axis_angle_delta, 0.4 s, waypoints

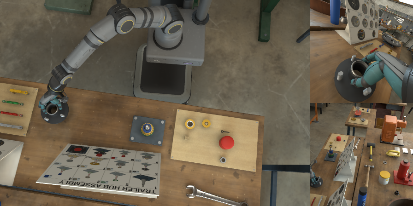R 483 -483 49, 38 11 -92, 27 -96 0, 51, tips 12 11 105, 20 74 107, 5 74 106. Base. Camera 685 -26 1172, -23 -1 -97, -8 100 1

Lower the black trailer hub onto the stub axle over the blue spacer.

position: -0.1 -0.1 1.1; rotation: -0.79 -0.61 0.10 0.2; gripper: 3.6; thumb: 0.3 3.0 -0.8; index: -0.1 -0.7 0.1; middle: 0.0 -2.2 -0.6
base: 0.0 0.0 0.0
